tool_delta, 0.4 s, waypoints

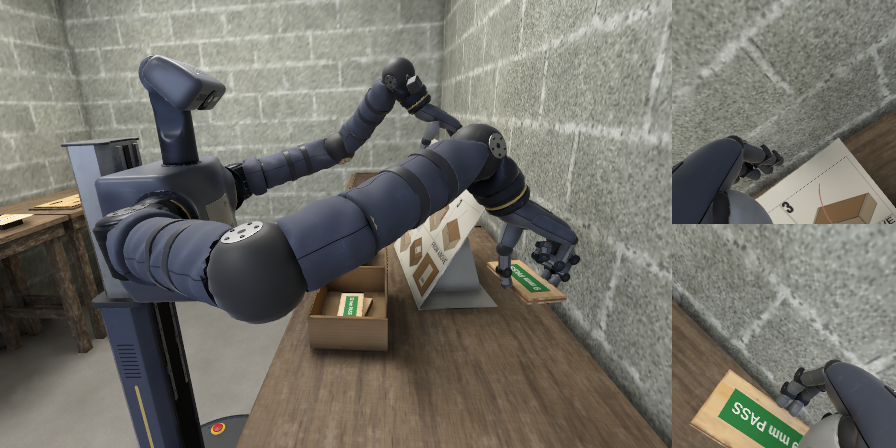R 280 256 488, 0 100 0, 100 0 6, 51, tips 15 14 124, 24 80 125, 7 80 125, -10 42 56, -22 42 51. L 246 130 841, 0 100 0, -100 0 4, 96, tips 15 12 123, 21 -106 124, 4 -106 125, -13 -107 122, -28 -104 102. Base. Camera 475, -1 31 95, 100 4 0

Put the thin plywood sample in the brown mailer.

R503386424500500506485t501515498i499493499m500492498r500500500l500500500 L500500500 B500500500
